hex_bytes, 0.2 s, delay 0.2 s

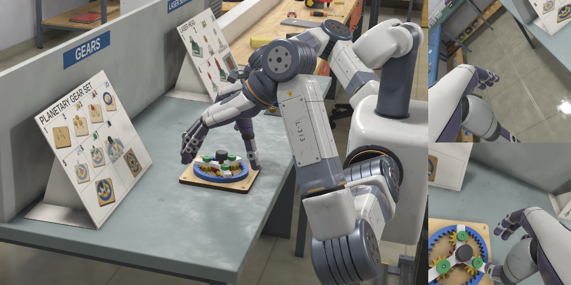R 74 676 1860, 0 100 0, -69 0 72, 47, tips 15 16 124, 24 77 125, 6 78 125, -10 40 64, -21 39 57. L 39 489 1156, 0 100 0, 96 0 -27, 96, tips 15 12 123, 21 -106 124, 4 -106 125, -13 -107 122, -28 -104 102. Camera 828, 2 37 93, 100 -5 0

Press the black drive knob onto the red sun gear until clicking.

64C8557BC800800800839800800800800800800800800800800800800800800800800800800800800800000800800800800800800800800800800800800800800800
